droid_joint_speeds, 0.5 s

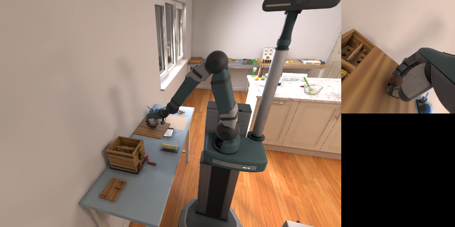R joints 103 9 137 -19 -3, -39 -472 293, -10 -25 -96, -18 -95 26, 24, tips 15 27 124, 21 65 125, 4 66 125. Torso joints 807. Base. Camera 770 -75 908, -82 -26 -51, -28 96 -4

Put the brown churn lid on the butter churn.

[0.00, 0.00, 0.00, 0.00, 0.00, 0.90, 0.000, 0.000, 0.000, 0.000, 0.000, 0.000, 0.000, 0.000, 0.000, 0.000, 0.120, 0.000, 0.016]
